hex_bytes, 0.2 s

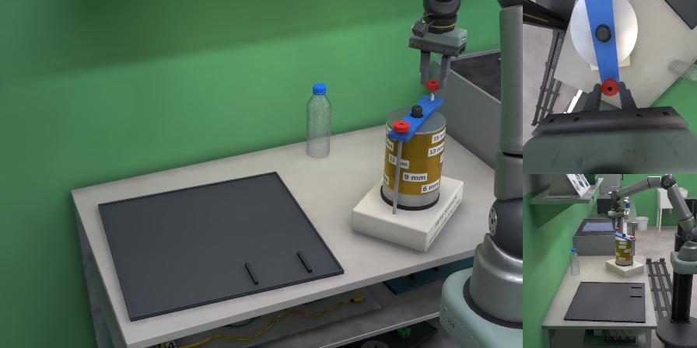R 366 720 1597, 0 100 0, -83 0 55, 32. Camera 1761, -1 51 86, 100 2 0

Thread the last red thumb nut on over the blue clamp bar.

8027FD87B800800800BF2
